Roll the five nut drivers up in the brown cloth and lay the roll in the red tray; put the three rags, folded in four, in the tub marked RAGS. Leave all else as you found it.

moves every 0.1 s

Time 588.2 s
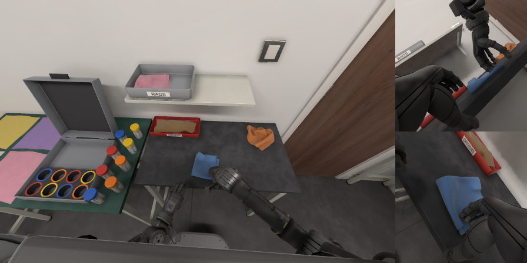C551 R522671320504599488471513595059t513503605i518575605m503575605r489576602l477574592e582621252 L487671306532567567472574439059t513497605i518425605m503425605r489424602l477422591e417617226

R508505491512497505500m500501500
R511507488517496506500
R511507487518496506500
R509507488517496506500
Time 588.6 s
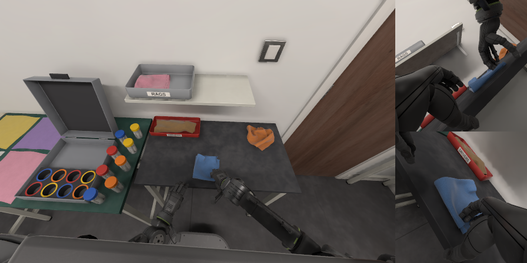C551 R524672318499600503468497595060t513503605i518575605m504577605r489576602l477575592e588620242 L487671306532567567472574439059t513497605i518425605m503425605r489424602l477422591e417617226

R508506490515497506500
R507506491514497505500m500498501
R507506492514497505500
R507506492514497505500
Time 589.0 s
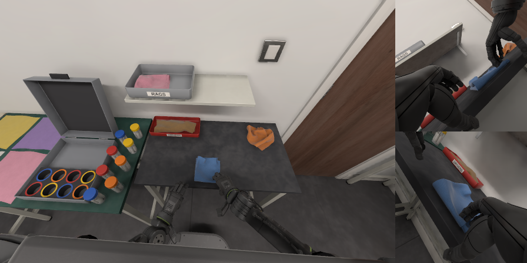C551 R527674315491597523465475590061t513503605i518576605m503577606r489576602l477575592e590618232 L487671306532567567472574439059t513497605i518425605m503425605r489424602l477422591e417617226

R507506492514497506500
R506506493514498506500
R506506493514498506500
R505506493514498506500m499498500
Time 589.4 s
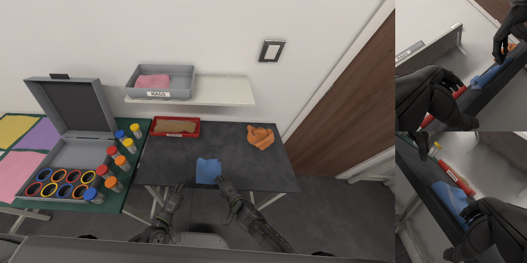C551 R529676313483590539464457583060t513503605i518576605m503576606r489576602l477575592e585619221 L487671306532567567472574439059t513497605i518425605m503425605r489424602l477422591e417617226

R505507492514498506500i499499501m499498499
R505507492513498505500
R505507492513499505500m500499499
R505506493512499505500i500499500e458503486
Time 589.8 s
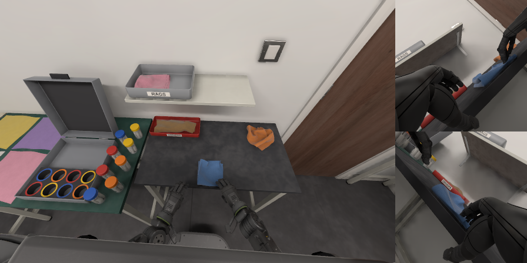C551 R530678311475581553466442574060t513503605i517576606m503575605r489576602l477575592e571620211 L487671306532567567472574439059t513497605i518425605m503425605r489424602l477422591e417617226

R504506493511500505500m501499500e463503491
R504505493511500505500
R504505493510501505500i501498500
R503505494510501505500
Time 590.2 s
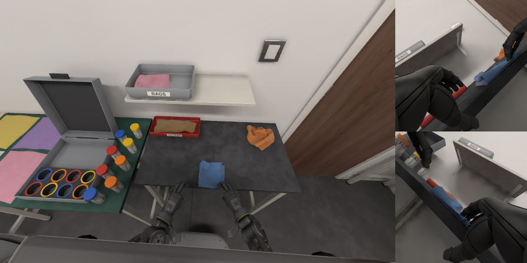C551 R531679309470572562469431566060t513503605i517577606m503575605r489576602l477575592e560621209 L487671306532567567472574439059t513497605i518425605m503425605r489424602l477422591e417617226

R503504494509501504500m500499500
R502503496507500503500
hold
Ri500498500
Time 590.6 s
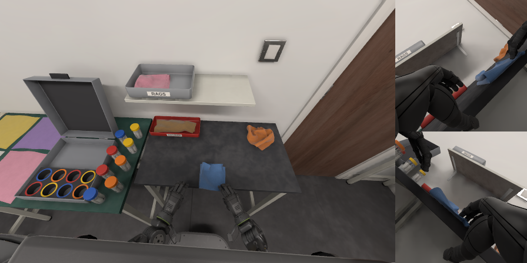C551 R532680307467564569473423558060t513503605i518576605m504576605r489576602l477575592e556621210 L487671306532567567472574439059t513497605i518425605m503425605r489424602l477422591e417617226

hold
hold
L510500504501500500500
L520501507502500499500
Ri499497500m500499501 L528501510503500499500
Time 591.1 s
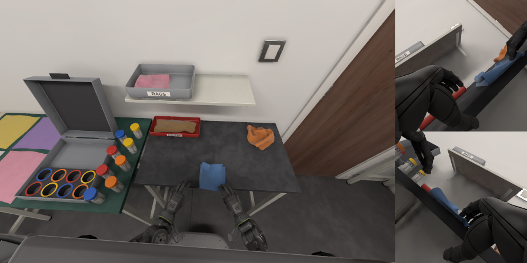C551 R532680308467564570473423558060t513503605i518576605m503576605r489576602l477575592e556621210 L490671308532566568472575440059t513497605i518425605m503425605r489424602l477422591e420618227

L529501510
L528503509
L526505508501500500500
Ri500498500m500499500 L526506507
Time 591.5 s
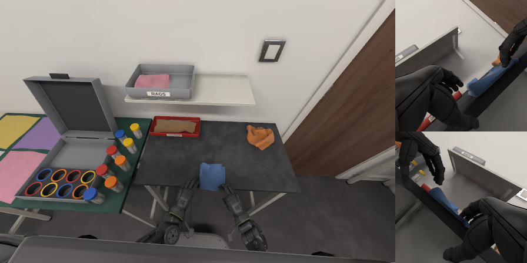C551 R532680307467564570473423558060t513503605i517575605m503576606r489576602l477575592e556621210 L500672311532564569473576442059t513497605i518425605m503425605r489424602l477422591e428622230

L524505507
L516507505
L507509503
Rm500499499 L502510501
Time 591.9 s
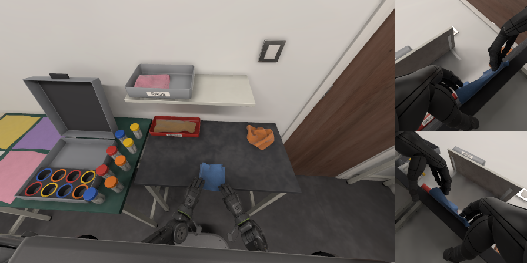C551 R532680307467564570473423558060t513503605i517576605m504576606r489576602l477576591e556621210 L506675313532564570473577442059t513497605i518425605m503425605r489424602l477422591e434624233

L500511500
L500511500
L500510500
R500497501500501500500 L500507499
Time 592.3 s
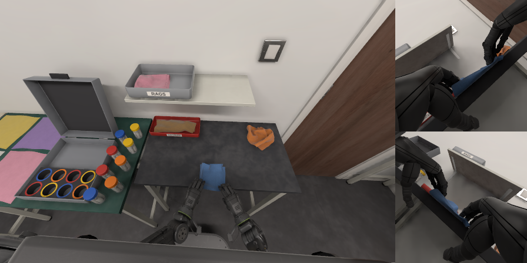C551 R532680307467564570473423558060t513503605i517576605m504576605r489576602l477576591e556621210 L506679313532564570473577442059t513497605i518425605m503425605r489424602l477422591e436625235

R499494502500503500500
R495495505500505500500i501498500e494499498
R492497506500506500500i501500500e491499500
R493500505500505500500i500502500m500500501
